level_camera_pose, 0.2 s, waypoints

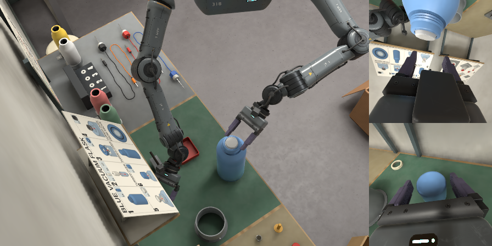R -245 1557 495, -43 45 -78, -87 0 48, 94. L 73 1301 624, -64 50 -58, 67 1 -74, 67. Camera 1627, -8 88 47, 100 9 0
R439889374457545422413500548094 L518825406436550442567501426067

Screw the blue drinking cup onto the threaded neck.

R439890374457546422413500548062
